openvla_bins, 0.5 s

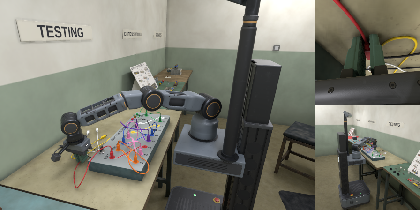R -335 234 853, 4 86 51, -95 -13 29, 11. Base. Camera 532, 2 -94 -34

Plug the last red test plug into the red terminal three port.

133 58 131 128 132 130 0 128 128 128
